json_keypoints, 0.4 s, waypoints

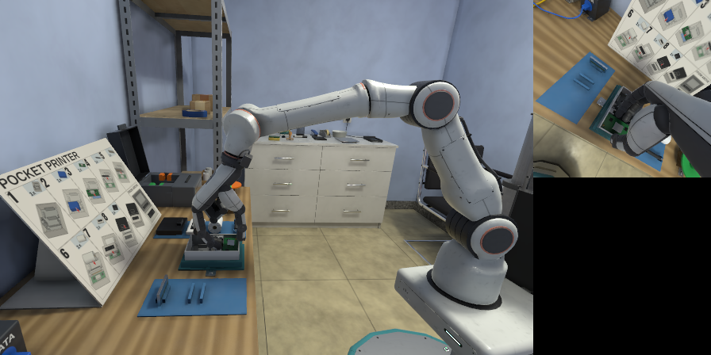R 684 -141 58, -34 5 -94, 93 -14 -34, 40, tips 21 35 177, 34 96 178, 9 97 178, -14 61 79, -31 60 72. Camera 741 499 426, -22 -93 -30, -98 22 4
{"arm": {"points": [724.3, -147.9, 170.8, 656.1, -137.0, 68.2, 712.0, -145.7, 47.8], "thumb": [20.6, 35.2, 176.9], "index": [33.7, 96.4, 177.9], "middle": [9.2, 97.0, 177.9], "ring": [-14.2, 61.2, 79.4], "little": [-31.3, 59.7, 72.2]}}

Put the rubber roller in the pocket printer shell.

{"arm": {"points": [724.3, -148.3, 190.2, 653.7, -137.2, 88.4, 714.0, -146.5, 66.3], "thumb": [21.1, 32.9, 176.9], "index": [33.7, 98.6, 177.9], "middle": [9.2, 99.2, 177.9], "ring": [-14.1, 57.0, 88.3], "little": [-30.6, 56.5, 80.3]}}
